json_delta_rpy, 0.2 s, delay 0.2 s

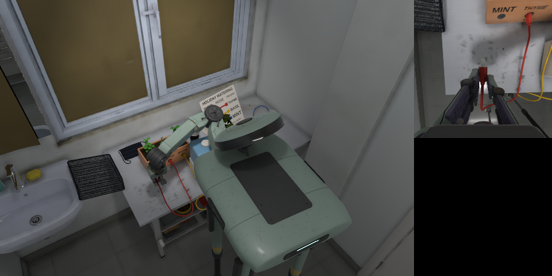R 485 275 165, 27 2 -96, 8 -100 0, 15. Base. Camera -500 457 1404, 65 -30 -70, -42 -91 0

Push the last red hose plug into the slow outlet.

{"arm": {"grip": 0.00}, "base": {"forward": -14.3, "left": -38.5, "turn_left": -1.4}}
